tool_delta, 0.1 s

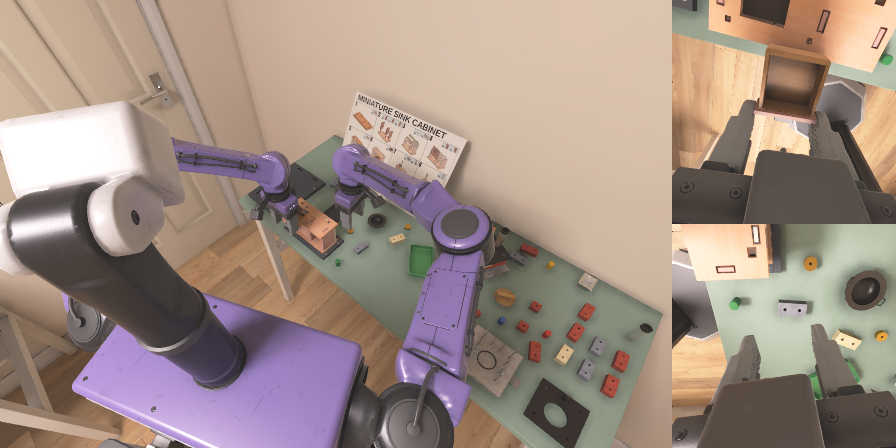R 11 725 604, 0 100 0, 58 0 82, 51. L -181 729 593, -1 100 1, 76 1 -65, 53. Base. Camera 865, -4 78 63, 100 5 0

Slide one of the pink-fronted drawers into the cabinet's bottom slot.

R500500500 L475533536499500505490 B500500500
